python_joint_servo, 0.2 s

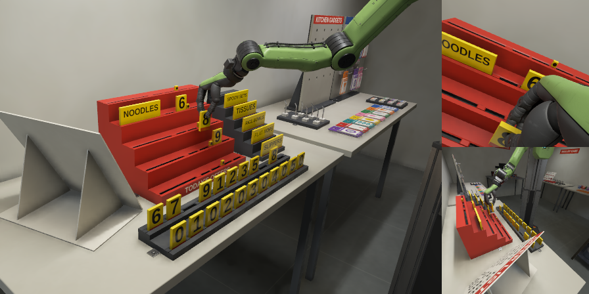R joints 16 29 73 -62 68, 555 -461 211, 21 9 -97, 42 -91 1, 3, tips 15 37 124, 24 55 125, 6 55 125, -10 43 56. Torso joints 933. Base. Camera 968 545 526, -40 -84 -36, -91 40 7
arm.servo_j([0.275, 0.508, 1.274, -1.082, 1.189])
arm.gripper.move(0.003)
arm.move_thumb(0.015, 0.037, 0.124)
arm.move_index(0.024, 0.055, 0.125)
arm.move_middle(0.006, 0.055, 0.125)
arm.move_ring(-0.010, 0.043, 0.056)
torso.move(0.933)
base.move(0.000, 0.000, 0.000)

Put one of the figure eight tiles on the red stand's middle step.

arm.servo_j([0.272, 0.510, 1.279, -1.085, 1.191])
arm.gripper.move(0.000)
arm.move_thumb(0.017, 0.050, 0.120)
arm.move_index(0.022, 0.049, 0.122)
arm.move_middle(0.005, 0.049, 0.122)
arm.move_ring(-0.010, 0.042, 0.056)
